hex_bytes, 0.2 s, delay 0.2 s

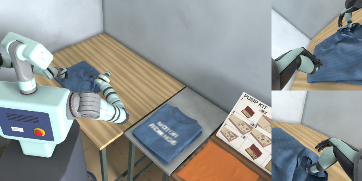R -169 1132 1286, -31 84 45, 53 -24 81, 60, tips 13 3 105, 18 76 106, 3 76 106. L -406 1077 1214, 5 98 20, -28 21 -94, 0, tips 11 -39 101, 20 -41 105, 2 -41 105. Base. Camera 1174, 3 69 72, 100 -5 0

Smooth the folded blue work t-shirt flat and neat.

7CB8798067E78A581E41C800800800800800800800800800800800800800800800FFF800800800800800800800800800800800800
